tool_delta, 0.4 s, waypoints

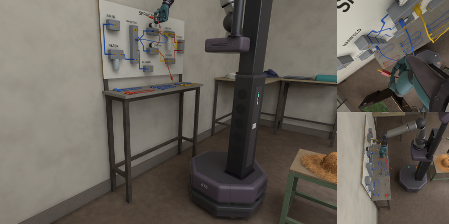R -99 -254 1450, -49 47 -74, -1 84 54, 0, tips 17 34 107, 20 50 108, 6 45 63, -10 43 56, -22 42 51. Base. Camera 996, 0 25 97, 100 -2 0

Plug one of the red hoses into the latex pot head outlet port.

R472549389506516520501t501505497i501494496m500500500r500500501l500500500
